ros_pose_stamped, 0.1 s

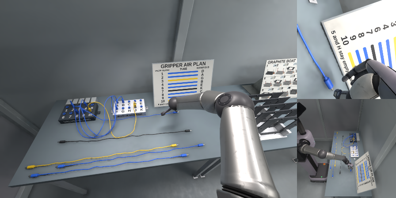R 623 -247 54, 0 -39 -92, 100 0 0, 11, tips 13 23 104, 13 56 105, 5 36 62, -8 34 55. Base. Camera 131 -11 679, 69 -7 -72, -11 -99 0
pose: {position: {x: 0.6229, y: -0.2466, z: 0.0539}, orientation: {x: 0.693, y: 0.694, z: -0.141, w: 0.138}}
gripper: {position: 0.0107}
thumb: {thumb_x: 0.0127, thumb_y: 0.0227, thumb_z: 0.1040}
index: {index_x: 0.0128, index_y: 0.0557, index_z: 0.1050}
middle: {middle_x: 0.0051, middle_y: 0.0364, middle_z: 0.0619}
ring: {ring_x: -0.0081, ring_y: 0.0338, ring_z: 0.0553}
base: {forward: 0.0000, left: 0.0000, turn_left: 0.000}

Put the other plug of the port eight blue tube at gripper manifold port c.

pose: {position: {x: 0.6283, y: -0.2371, z: 0.0261}, orientation: {x: 0.665, y: 0.689, z: -0.200, w: 0.206}}
gripper: {position: 0.0109}
thumb: {thumb_x: 0.0126, thumb_y: 0.0231, thumb_z: 0.1041}
index: {index_x: 0.0122, index_y: 0.0560, index_z: 0.1048}
middle: {middle_x: 0.0051, middle_y: 0.0366, middle_z: 0.0620}
ring: {ring_x: -0.0081, ring_y: 0.0338, ring_z: 0.0554}
base: {forward: 0.0000, left: 0.0001, turn_left: 0.000}
